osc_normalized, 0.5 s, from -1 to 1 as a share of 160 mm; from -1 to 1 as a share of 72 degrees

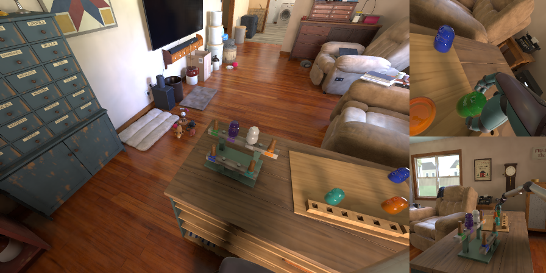R 611 -543 70, 0 0 -100, 71 -70 0, 59, tips 15 10 124, 24 83 126, 6 84 125, -10 40 66, -21 39 60. Base. Camera 18 185 735, 66 30 -69, 41 -91 0

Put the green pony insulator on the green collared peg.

[0.000, 0.000, 0.000, 0.000, 0.000, 0.000, 0.41, 0.011, 0.168, -0.023, -0.005, -0.095, -0.015, 0.001, -0.092, -0.016, 0.000, 0.000, -0.013, -0.002, 0.000, -0.013, 0.000, 0.000, 0.000]
